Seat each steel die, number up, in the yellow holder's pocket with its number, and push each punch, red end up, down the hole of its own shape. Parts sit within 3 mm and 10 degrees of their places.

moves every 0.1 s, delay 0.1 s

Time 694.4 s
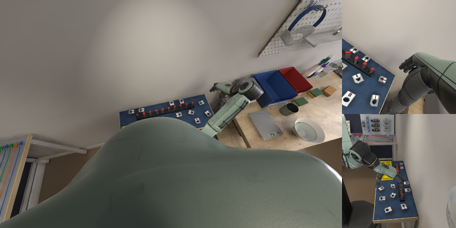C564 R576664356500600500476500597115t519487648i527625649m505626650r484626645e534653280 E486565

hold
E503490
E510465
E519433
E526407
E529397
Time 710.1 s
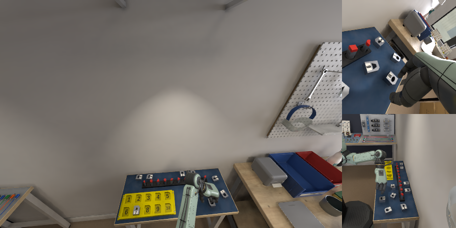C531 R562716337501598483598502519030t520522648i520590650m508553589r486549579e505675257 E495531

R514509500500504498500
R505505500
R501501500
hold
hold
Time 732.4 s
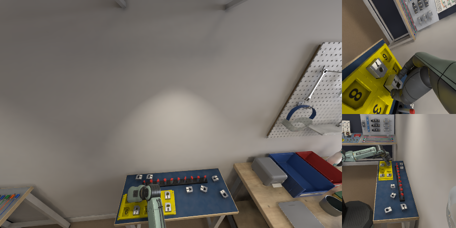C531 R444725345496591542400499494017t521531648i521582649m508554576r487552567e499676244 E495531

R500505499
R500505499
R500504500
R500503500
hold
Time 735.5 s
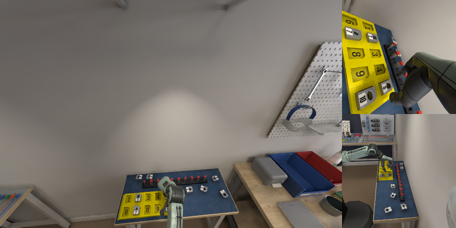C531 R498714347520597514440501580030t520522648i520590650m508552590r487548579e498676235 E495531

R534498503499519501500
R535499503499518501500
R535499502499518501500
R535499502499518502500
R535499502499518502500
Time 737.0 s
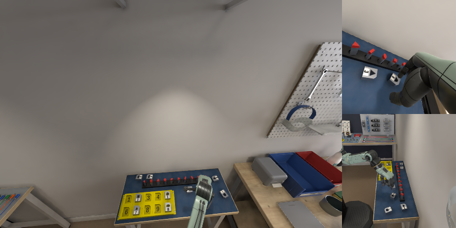C531 R556713349508600495542501591030t520522648i520590650m508552590r487548579e503676249 E495531

R535500501501518501500
R535501501501518501500
R535501501502518501500
R535502501502518501500
R535503501502518501500
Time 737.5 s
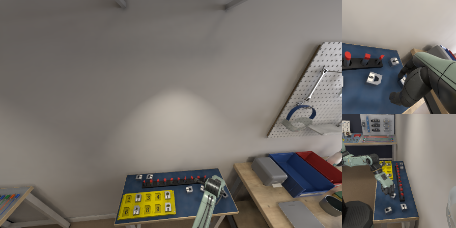C531 R575714349503600496571501571030t520522648i520590650m508552590r487548579e509675257 E495531

R534504501502518501500
R534505501502518500500
R531507501502517500500
R527510500501515500500
R519511500501510499500
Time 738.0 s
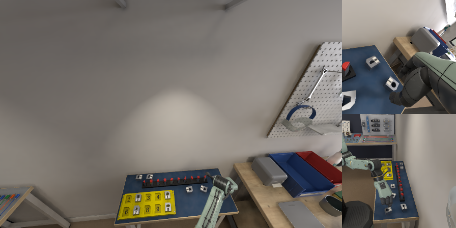C531 R592717349499600499588501547030t520522648i520590650m508552590r487548579e515673263 E495531

R510509501501506499500
R504505501
hold
hold
R499509502
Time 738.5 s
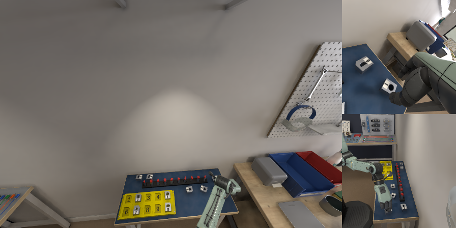C531 R596720350500600500592500539030t520522648i520590650m508552590r487548579e518672266 E495531

R498517504
R498518504
R499515503t500501500i500499500
R499511501t500505500i500495500
R499508499t499508500i500492500
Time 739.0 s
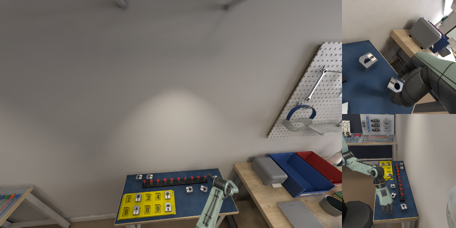C531 R596728351500600500592500539029t520523648i520590650m508552590r487548579e518672266 E495531

R500505499t500511500i501490500
Rt500502500i500498500
Rt501510498i501490498m500500497r500500498
Rt502520494i503481494m500499496r500500496
R500499500t502526492i504475492
R498494500500499500500m500500496r500500496
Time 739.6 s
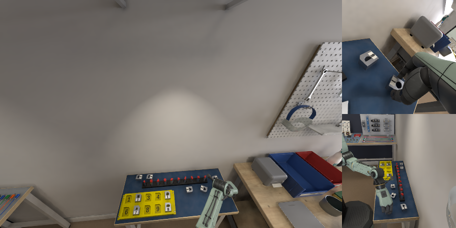C531 R595730351500600500592500539017t520530648i520582649m508552587r487548577e518672266 E495531

R495488500500498500500t502526492i504474492m500500496r500500497
R486483500500493500500m500500496r500500497
R475481499500488500500m500500496r500501497
R467484498500484500500m500500496r500501497
R463487498500482500500
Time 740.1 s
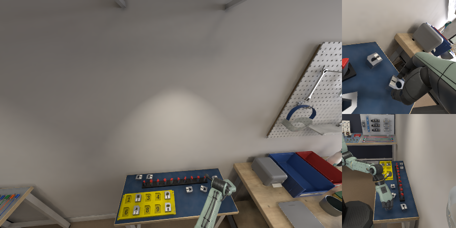C531 R587722351500600500586500552016t519531648i521582650m508552581r487549572e513674260 E495531

R461491498500482501500m500501497r500501497
R462493499500482501500
R462494499500482501500
R461495498500481501500t503526492m500501498r500502499
R462496498500481501500
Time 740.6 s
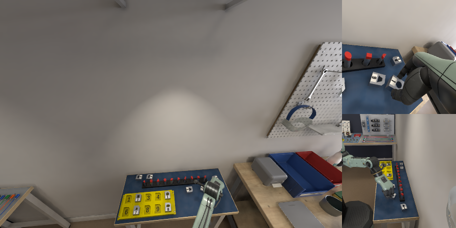C531 R568719350501600500566500575017t519531648i521582650m508553577r487550568e506676252 E495531

R462497498500482501500
R461497498500482501500
R461497499501481501500
R462498499500481501500
R462498498500482501500
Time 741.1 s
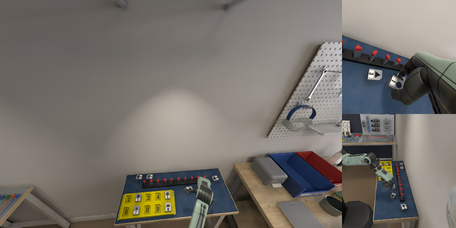C531 R547717349501600500535500594017t519531648i521582650m508554575r487552568e501676244 E495531

R462497498500482502500
R461498499500481502500
R461498499500481501500
R461499498500482501500
R462498498500482501500
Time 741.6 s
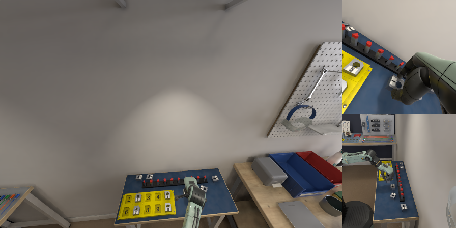C531 R524716348501600500497500600017t519531648i521582650m508554575r487552568e498676239 E495531

R462498498500481501500
R461499499500481501500
R461499499500482501500
R462498498499482501500
R462498498500481501500t504526492
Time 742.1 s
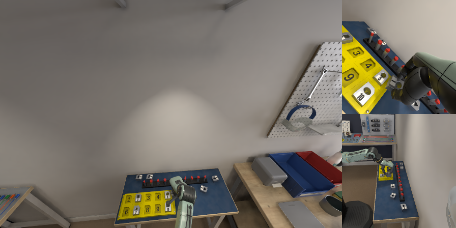C531 R504716347501600500466500594017t519531648i521582650m508554575r487552568e499676238 E495531

R461499499500481502500
R462499499500482502500
R462499499500482501500
R462499498499482501500
R461499498499482501500
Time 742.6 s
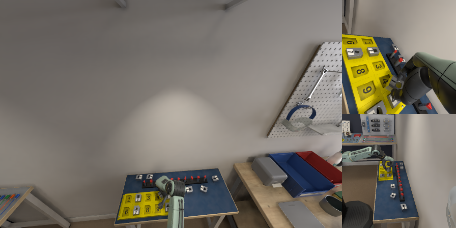C531 R483715346501600500436500577017t520531648i521582650m508554575r487552568e499676242 E495531

R461499499500481501500
R462500499500481501500
R462500499500482501500
R461500498499482501500
R461500498499482501500
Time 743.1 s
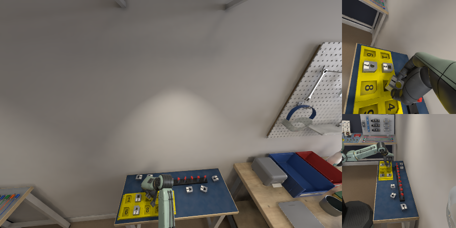C531 R460716345501600500411501546017t520531648i521582650m508554575r487552568e498676253 E495531

R462501499500482501500
R462502499500482501500
R462503499500482501500
R462505499500482501500
R465508498499483501500
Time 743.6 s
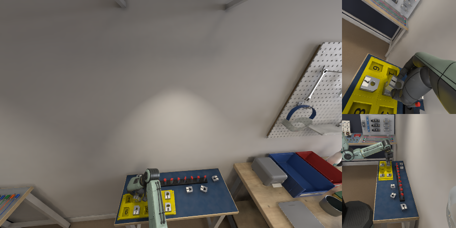C531 R441717344501600500401501516017t520531648i521582650m508554575r487552568e494674262 E495531

R470510499499486501500
R479510499500490501500
R489508499500495501500
R496504499500498501500
hold
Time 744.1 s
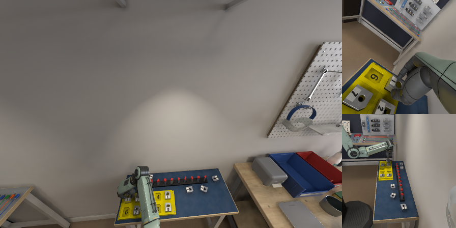C531 R427723343501600499400501493017t520531648i521582650m508554575r487552568e488671271 E495531

hold
R500500501
R500501502500499500500
R499501502
hold
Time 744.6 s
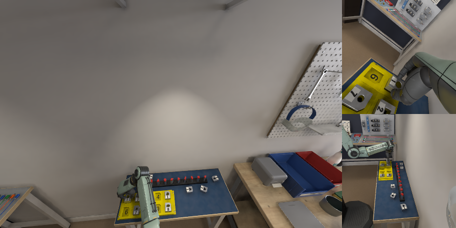C531 R427723344500600499400500492017t520531648i521582650m508554575r487552568e488671272 E495531

R500500500
R501502500
R500504500
R500505500
R500505500
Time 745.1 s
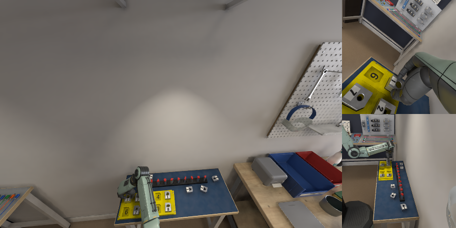C531 R426725344500600499400500492017t520531648i521582650m508554575r487552568e488671272 E495531

R500505500
R500504500
R500502500
hold
hold
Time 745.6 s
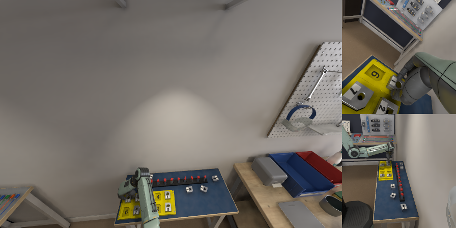C531 R426728344500600499400500492017t520531648i521582650m508554575r487552568e488671272 E495531

R500500499t502519495i502482495
Rt501505499i501495499
R501499500t500499500i500501500
hold
R500499500
R500498500t500499500i500500499
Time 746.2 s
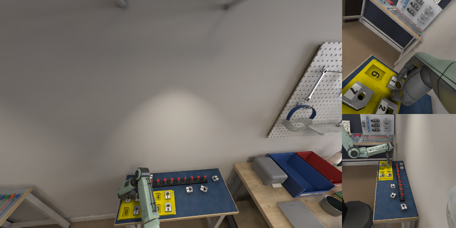C531 R427728344500600499400500492020t520529648i521584650m508554575r487552568e488671272 E495531

R500494500t500498500i500502500
R500490502501500500500
R502486511505500500500t500494500i500505501m500499503r500499502
R505485522508501500500t499491500i499508500m500499507r500498506
R508488533512503501500m500501508r500499506
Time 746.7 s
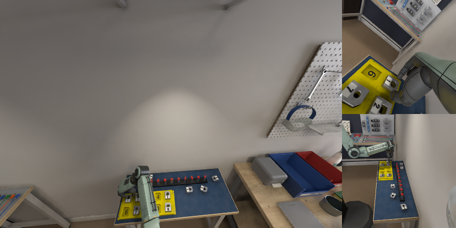C531 R427723348500600505400500492026t520525648i521588650m508553577r487551569e488671272 E495531

R510492541515503501500m500500507r500499507
R512495544516503501500t500498500i500502500m500500507r500499506
R512497543516503501500r500498505
R511499538515503500500m500500504
R510501532513503500500
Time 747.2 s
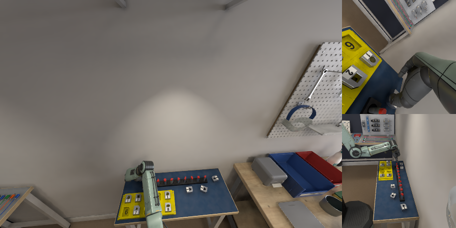C531 R433719371499595531400500498035t519519648i520594650m508553588r487549579e488670276 E495531

R507503522509502500500r500500501
R504504512505501500500
R502503505503500500500
hold
hold
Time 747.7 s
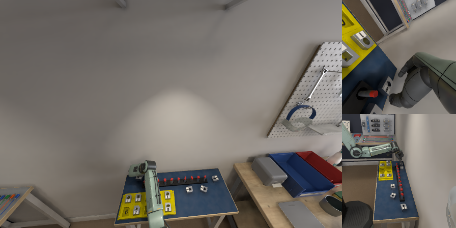C531 R436720381500591542400500500036t520518648i520594650m508553589r487548580e489669278 E495531

hold
hold
R499508501500501500500
R499516501
R500517501
R500514501t500502500i500499500
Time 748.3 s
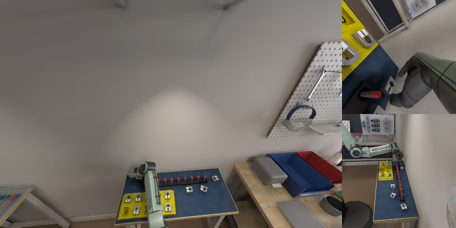C531 R435724381500591542400500501036t520518648i520594650m508553589r487548580e489669278 E495531

R500511501t500505500i500495500
R500508500t500508500i500492500
R500504500t500510500i500490500
Rt500503500i500497500
Rt500510498i501490498m500500497r500500497
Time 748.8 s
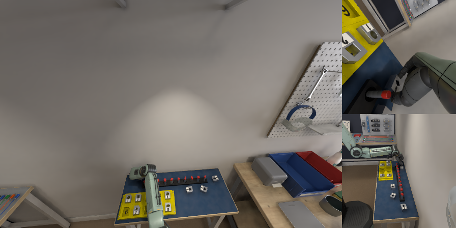C531 R435729381500591542400500501026t520525649i520587650m508553589r487548580e489669279 E495531

Rt502521495i503481495m500499496r500500496
Rt502526493i503475493
R500495499500501500500m500500496r500500496
R501488497500503500500t502527493i504474493m500500496
R501480493500507500500m500500496r500500497
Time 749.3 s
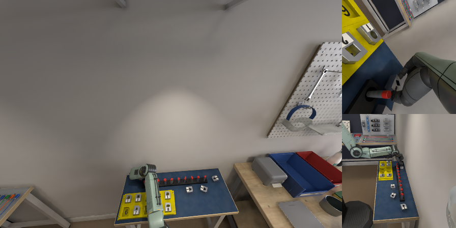C531 R436728381501591542400500502023t520527648i520585649m508552584r487548575e489669277 E495531

R502474488501511500500m500500496r500501497
R504472485501515499500
R505475482500517499500m500500496r500501497
R506479481500517499500
R507483481501517499500m500501497r500501497
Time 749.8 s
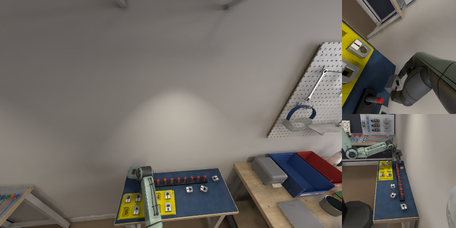C531 R438715373512590541404501527023t520527648i521585650m508552578r487550570e491673264 E495531

R508487480501518499500
R509491479500518500500
R509495478500517500500m500501499r500501499
R510498478500517500500
R511501478500518500500
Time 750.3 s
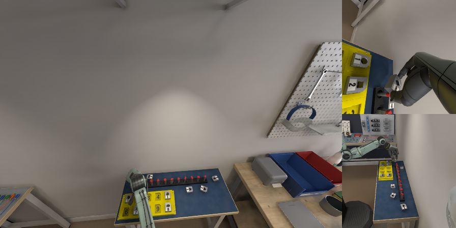C531 R444710361525590535418500558024t520527648i521585650m508554576r487551568e494676251 E495531

R511503478500518500500
R510504478500517500500
R511505478499517500500
R511506478499518500500
R511507478500518500500
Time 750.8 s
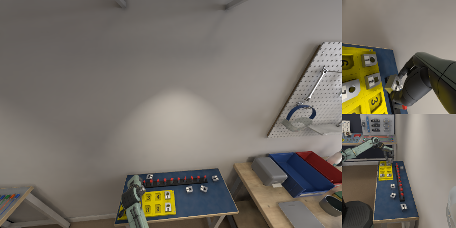C531 R450712350534591526440500580024t520527648i521585650m508554575r487551567e498676244 E495531

R511508478500517500500
R512509478500517500500
R512509478500518500500
R511510478499518500500
R510511481499516500500
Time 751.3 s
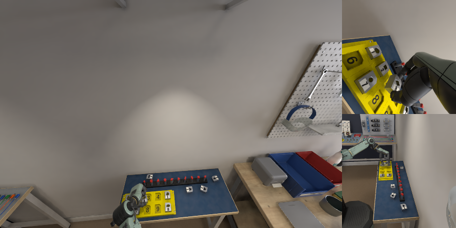C531 R456717337540591513470499595024t520527648i521585650m508554575r487551567e502676238 E495531

R509511484500513499500
R506510488500509499500
R503508493499506500500
R502504497
hold
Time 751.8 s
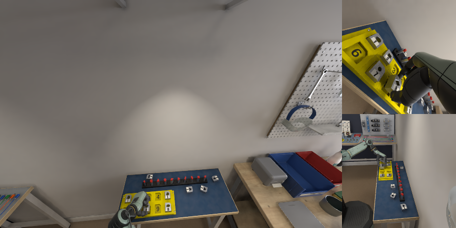C531 R461723329542591504492499600024t520527648i521585650m508554575r487551567e504676237 E495531

hold
hold
R500501500
R501503500500500499500t503527493
R501504501
R500504501
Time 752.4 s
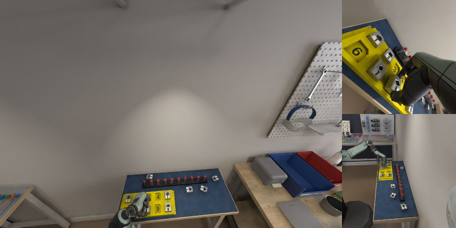C531 R461724329542591503493500600024t520527648i521585650m508554575r487551567e504676237 E495531

R500505500
R500505499
R500506499
R500505500
R500503500
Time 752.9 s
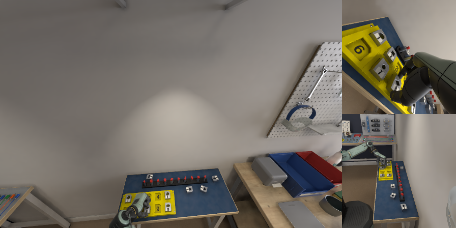C531 R461727329543590503493500600024t520526648i521585650m508554575r487551567e504676237 E495531

R500501500
hold
hold
Rt502520496i502482496
R500500500t500506499i500495499
Rt500499500i500501500
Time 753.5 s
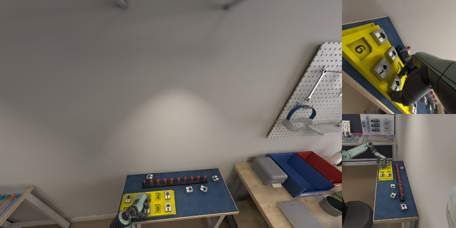C531 R461728329542591503493500600025t520526648i520586650m508554575r487551567e504676237 E495531

R501499500
Rt500499500
R500498500i500501500
R500493500t500497500i500503500
R503488501t500498500i500502500
R515485508498502502500t500498500i500501500m500499503r500499502
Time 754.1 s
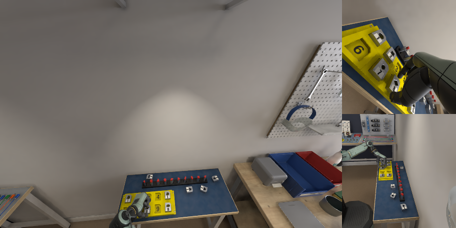C531 R461725329542591503493500600029t520523649i520589650m508554575r487551567e504676237 E495531

R528485516496503504500m500498508r500499506
R536488520496503505500m500498509r500498509
R540492521497503505500i499500500m500499509r500498508
R540494520498502505500t499500500m500500506r500499506
R540495518499500505500m500501504
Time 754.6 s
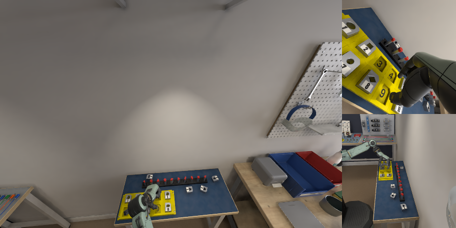C531 R478719338534594495497506600029t520522649i520590650m508552586r487549577e503676235 E495531

R540495516500499506500r500500502
R541496515501499506500
R541497514501499506500m500500501
R540498514501499506500
R540498514502499506500
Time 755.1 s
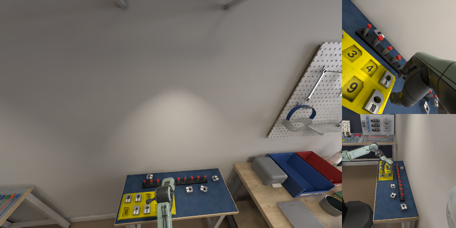C531 R500717347522597495495507600030t519522649i519590650m508552589r487549579e500676235 E495531

R541498513502499507500
R543499513502499507500
R544500514502499507500
R544501515502498507500
R543503514501498507500
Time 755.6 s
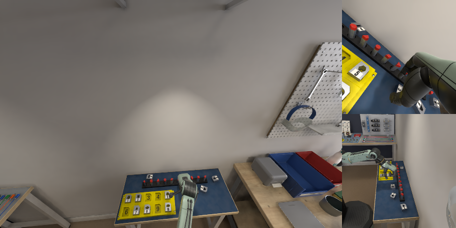C531 R526717355506600499490502600030t519522649i519590650m508552589r487549579e501676247 E495531

R534505511501499506500
R521506507501500503500
R509505503
R502502500500500500500
hold
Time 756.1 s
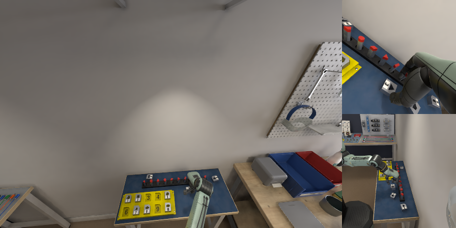C531 R536720359500600500489500599030t519522649i519590650m508552589r487549579e506675254 E495531

hold
R500501500
R498508500
R495516500
R496518499
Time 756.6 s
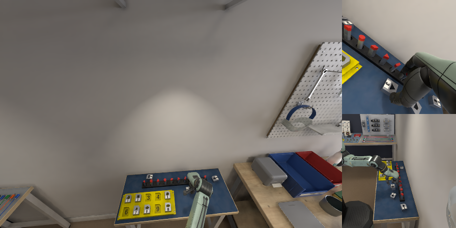C531 R535722359500600500489500599030t519522649i519590650m508552589r487549579e505676253 E495531

R498515499t500502500i500499500
R499512500t500505500i500495500
R500509500t500508500i500492500
R500505500t500510500i501490500
Rt500503500i500497500
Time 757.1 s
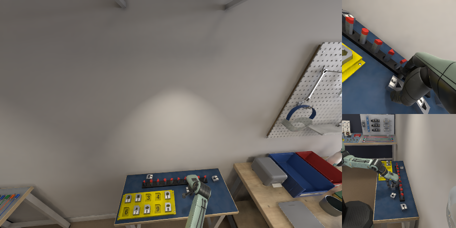C531 R535729359500600500489500599020t519529649i520583650m508552589r487549579e505676252 E495531

Rt501511498i502489498m500500497r500500498
Rt502521494i503480494m500499496r500500496
R500499500t503526492i504475492
R499494498501500500500m500500496r500500496
R497489497501498500500t502527492i504473492m500500496r500500497
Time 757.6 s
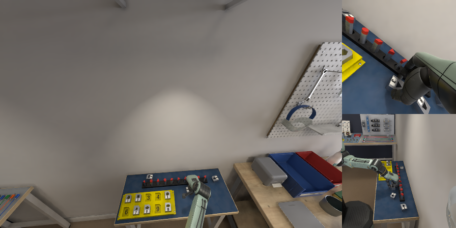C531 R534729358500600500489500599016t520531648i520582650m508552585r487549575e504676251 E495531

R491485493501493500500m500500496r500500497
R483483490501488500500m500500496r500501497
R476485490500484501500
R472488492499482501500t503527492i505473491m500500496r500501497
R470491495499481500500
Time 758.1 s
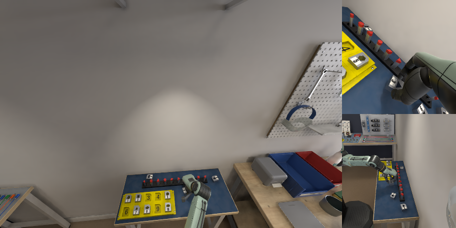C531 R524721354500600501466499594017t519531648i520581650m509552579r487550571e503676250 E495531

R469493496500481500500m500501497r500501497
R469493496500482501500
R469494495499482501500
R468495496499481501500
R468497497499481501500
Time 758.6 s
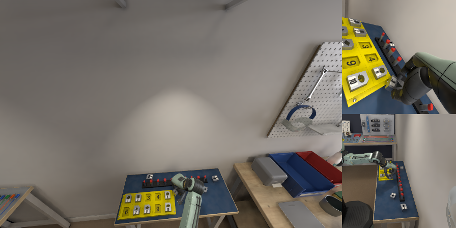C531 R509718352500600501438500579017t519531648i522581650m509553576r487551568e503676251 E495531

R469498497499481501500
R468498497500481501500
R468498497500482501500
R468499496500482500500
R468499496500482500500t505527492i503473491m500501499r500501500
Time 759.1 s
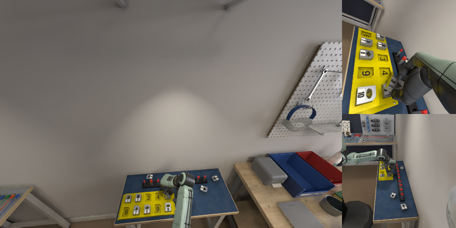C531 R490718350500600500413500549017t519531648i522581650m509553576r487551568e502675256 E495531

R469500497499482501500
R469501497499481501500
R469501497500481501500
R468502497500482501500
R469503497500483500500
